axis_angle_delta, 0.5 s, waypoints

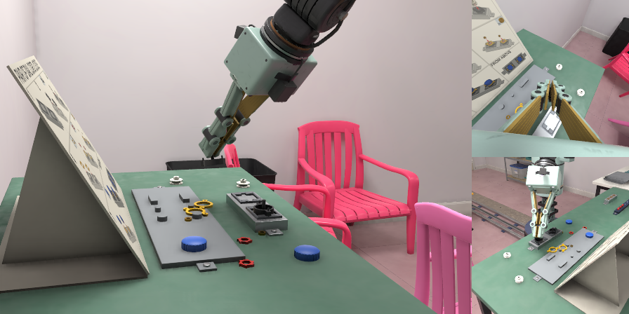R 882 713 111, 55 34 -76, 47 -88 -5, 4. Camera -75 957 293, 94 -28 -21, -29 -96 2

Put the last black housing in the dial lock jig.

position: -4.9 -3.8 0.0; rotation: -0.01 -0.32 -0.95 36.4; gripper: 0.0
